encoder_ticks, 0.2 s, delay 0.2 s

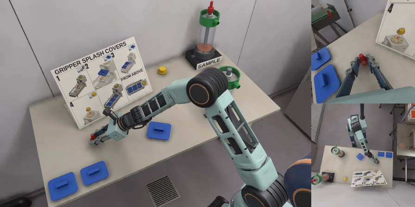R joints 7 44 15 102 105 20 41, 693 168 39, 59 49 -64, 64 -77 0, 28. Torso joints 330. Camera 55 435 999, 46 -47 -76, -73 -68 -1
2133,2544,2213,3211,3247,2280,2512,28,330

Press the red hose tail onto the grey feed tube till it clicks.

2178,2431,2224,3274,3120,2274,2669,14,330
